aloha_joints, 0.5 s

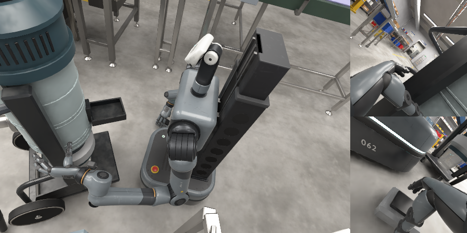R joints -31 31 -3 80 83 -55 -111, 168 -372 79, 0 0 -100, 38 93 0, 96, tips 17 -13 122, 29 106 123, 6 107 125, -18 107 121. L joints -14 13 23 118 -105 33 -143, 535 305 640, 70 -72 0, -72 -70 -1, 96, tips 17 13 122, 29 -106 123, 6 -107 125, -18 -107 121. Torso joints 220. Camera 137 597 1416, -2 -61 -79, -97 -18 17
[-0.249, 0.219, 0.401, 2.067, -1.824, 0.573, -2.488, 1.00, 0.017, 0.013, 0.122, 0.029, -0.106, 0.123, 0.006, -0.107, 0.125, -0.018, -0.107, 0.121, -0.533, 0.547, -0.054, 1.397, 1.449, -0.962, -1.935, 1.00, 0.017, -0.013, 0.122, 0.029, 0.106, 0.123, 0.006, 0.107, 0.125, -0.018, 0.107, 0.121, 0.220]

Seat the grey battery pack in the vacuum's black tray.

[-0.214, 0.263, 0.341, 2.050, -1.913, 0.517, -2.390, 1.00, 0.017, 0.013, 0.122, 0.029, -0.106, 0.124, 0.006, -0.107, 0.125, -0.018, -0.107, 0.121, -0.438, 0.508, -0.069, 1.219, 1.470, -0.949, -2.035, 1.00, 0.017, -0.013, 0.122, 0.029, 0.106, 0.124, 0.006, 0.107, 0.125, -0.018, 0.107, 0.121, 0.220]
